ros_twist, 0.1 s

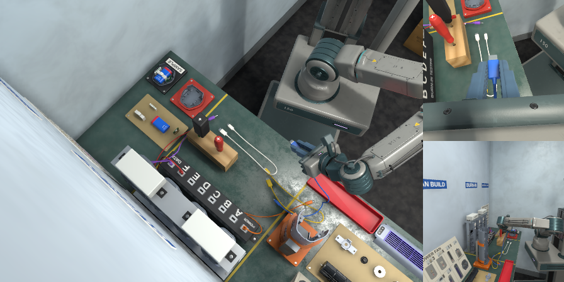R 385 -1 273, -36 -69 -63, -86 50 -5, 15. Camera 804 -52 1351, -30 -17 -94, -37 93 -5

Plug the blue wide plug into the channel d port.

twist: {linear: {x: 0.004, y: -0.025, z: 0.223}, angular: {x: -0.16, y: -0.17, z: 0.04}}
gripper: {position: 0.000}
